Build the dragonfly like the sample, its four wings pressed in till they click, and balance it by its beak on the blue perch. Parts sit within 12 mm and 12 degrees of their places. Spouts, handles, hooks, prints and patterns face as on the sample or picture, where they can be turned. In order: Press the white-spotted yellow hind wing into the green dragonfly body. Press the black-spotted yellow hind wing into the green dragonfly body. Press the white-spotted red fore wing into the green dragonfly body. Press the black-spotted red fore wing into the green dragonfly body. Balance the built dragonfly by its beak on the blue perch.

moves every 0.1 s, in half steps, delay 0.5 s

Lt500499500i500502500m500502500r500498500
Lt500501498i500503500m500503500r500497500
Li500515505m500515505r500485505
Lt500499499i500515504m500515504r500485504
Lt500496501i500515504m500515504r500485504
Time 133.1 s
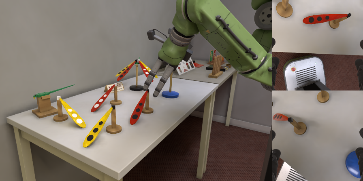C517 R539537495439579490497511599126t518426647i518574647m482574647r482426647e626529459 L522537409478581555549461578126t518574647i518426647m482426647r482574647e599529376

Lt500495501i500516503m500511502r500489502
Lt500495501i500516502m500509501r500491501
Lt500495500i500516501m500507500r500493500
Lt500493501i500516501m500506500r500494500
Lt500491500i500516499m500505499r500495499
Lt500492500i500515499m500505499r500495499
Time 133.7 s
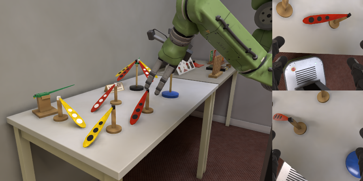C517 R539537495439579490497511599126t518426647i518574647m482574647r482426647e626529459 L522537409478581555549461578116t518573645i518441651m482441651r482559651e599529376

Li500515498m500505499r500495499
Li500515497m500505499r500495499
Li500515497m500505499r500495499
Li500515496m500505499r500495499 B500501497
Li500514495m500505498r500495498 B501504489
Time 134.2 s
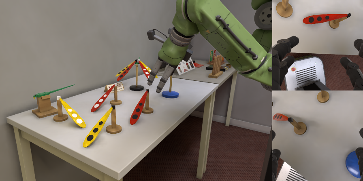C517 R539536495439579490497511599126t518426647i518574647m482574647r482426647e626529459 L522537409478581555549461578083t518563647i518464653m482452651r482548651e599529376

Li500514494m500504498r500496498 B502508478
L499500497i500514494m500504498r500496498 B502512468
Li500513493m500504498r500496498 B503516458
Li500513493 B504520448
R500498496 Li500511492 B505523439
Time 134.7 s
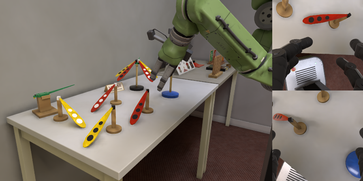C517 R540537495439579490498511599126t518426647i518574647m482574647r482426647e626529459 L522537409478581555550461577056t518558646i518486649m482460650r482540650e599529376

Li500508493 B506524433
Li500505494 B507526428
Li500504495 B507528423
Li500503495 B507529420
Li500503495 B508530419
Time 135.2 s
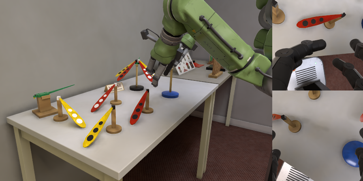C517 R546537498439579496508511599126t518426647i518574647m482574647r482426647e628529451 L519536415484581557558461572037t518558646i518505641m482466647r482534647e590529372

Li500502495 B508530419
Li500502495 B507529421
Li500502495 B506527424
Li500502495 B506526429
Li500502495 B506524435
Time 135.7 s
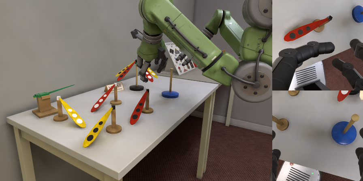C517 R563536503440579514537511592126t518426647i518574647m482574647r482426647e628529435 L513537431501581559576461552026t518558646i518516630m482467646r482533646e571529370

Li500502495 B505521442
Li500501495 B504518451
Li500501495 B503515461
Li500501495 B502511471
Li500501495 B501506482
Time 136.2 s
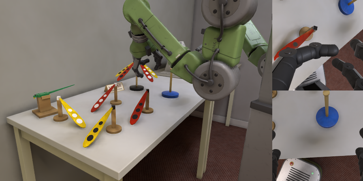C517 R580536502447579531561511578126t518426647i518574647m482574647r482426647e624529419 L512537448518581556587461528023t518558646i518519623m482467646r482533646e550529373

Li500500495 B501502492
Li500500495
Li500500495
Li500500495
Li500500495
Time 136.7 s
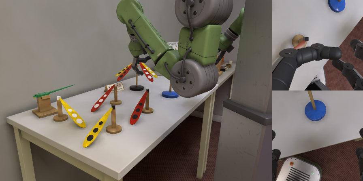C517 R590536500453579539574511567126t518426647i518574647m482574647r482426647e619529411 L513537458528581552591461513021t518558646i518521615m482467646r482533646e539529377

Lt500496499i500500495
Lt500497499i500500497
hold
Lt500498499
hold
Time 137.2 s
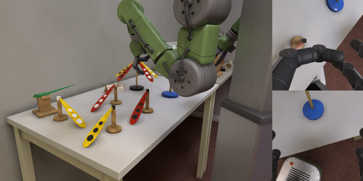C517 R592537500453579540575511566126t518426647i518574647m482574647r482426647e619529410 L514537459528581552591461512020t518558647i518522607m482467646r482533646e538529378

Lt500498499
L496500500500498500500t500498499
L487500499497494501500
L471502498492486502500t500498499e494496511
L455504498486476504500
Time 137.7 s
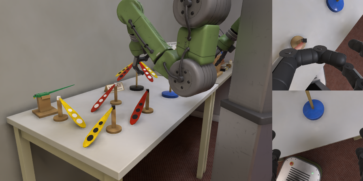C517 R591537500453579540575511566126t518426647i518574647m482574647r482426647e619529410 L514537459528581552591461512017t518554645i518521603m482467646r482533646e538529378

L436506499484466505500t500498499
L420508499483456506500t500498499
L411508499484450507500t500498499
L407508499488448509500t500497499
L402508499491446509500t500497499
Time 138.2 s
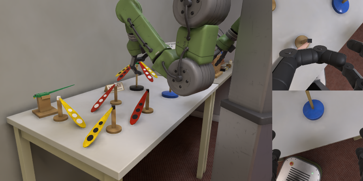C517 R591536500453579540575511566126t518426647i518574647m482574647r482426647e619529410 L511537459525582551591462517015t518552644i518521603m482467646r482533646e537529379

L396510498492444507500
L391512499493442505500
L384512500495438502500
L379512500497436496500
L373512498498434495500
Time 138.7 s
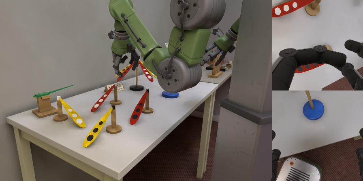C517 R591537500453579540575511566126t518426647i518574647m482574647r482426647e619528410 L487539458499590544575472560010t518548642i518521603m482467646r482533646e531529386

L370510499498432492500t500500501
L372510500494432490500
L374510501491434488500
L378510501486436488500t500501500
L383508501483438489500
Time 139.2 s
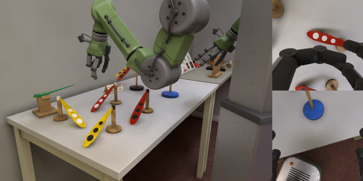C517 R591537500453579540575511566126t518426647i518574647m482574647r482426647e619528410 L456543458479592532532475591009t518546642i518521603m482467646r482533646e520530397

L390510501482440490500
L397512500482444495500
L413516500482452499500
L434520500485462503500
L456524501489474503500
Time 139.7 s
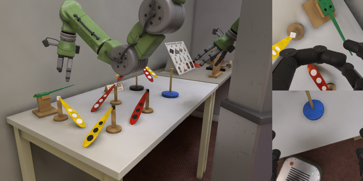C517 R591537500453579540575511566126t518426647i518574647m482574647r482426647e619528410 L422547458477597509472484595009t518546642i518521603m482467646r482533646e496523412

L474522502494484503500
L490518501
L500512500
hold
hold
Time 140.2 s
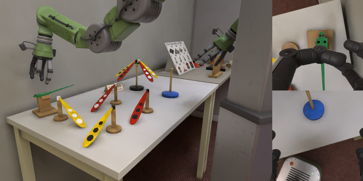C517 R591536500453579540575511566126t518426647i518574647m482574647r482426647e619528410 L399552457482597485434500575010t518547642i518521603m482467646r482533646e475507425

hold
hold
hold
L504496497
hold
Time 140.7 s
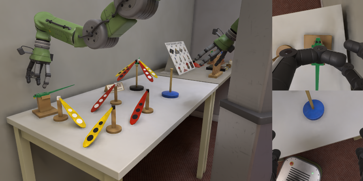C517 R591536500453579540575511566126t518426647i518574647m482574647r482426647e619528410 L396555457482597482430500572010t518547642i518521603m482467646r482533646e472504427

L504496497
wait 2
L504508502t500499500
L505522503
L507538504
L507548504
L505546503499498502500
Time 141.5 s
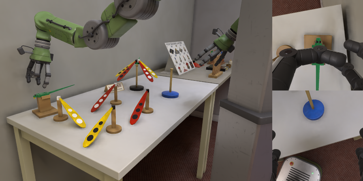C517 R591536500453579540575511566126t518426647i518574647m482574647r482426647e619528410 L397555457482597482430500572010t518547642i518521603m482467646r482533646e472504427

L504536502
L504520500
L504510497
hold
hold
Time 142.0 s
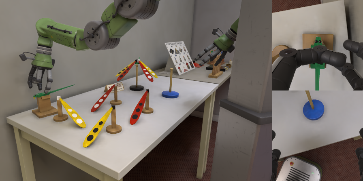C517 R591537500453579540575511566126t518426647i518574647m482574647r482426647e619528410 L397563458482597482430501572009t518546642i518521603m482467646r482533646e473505427

hold
Lm500506502r500494502
Lm500506501r500494501
Lm500507501r500493501
Lm500509500r500491500
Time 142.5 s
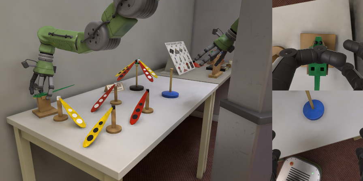C517 R591536500453579540575511566126t518426647i518574647m482574647r482426647e619528410 L398569459482597481430500571009t518546642i518521603m482467646r482533646e473505427

Lm500509500r500491500
Lm500509499r500491499
Lm500511498r500490498
Lt500501500
Lr500490498
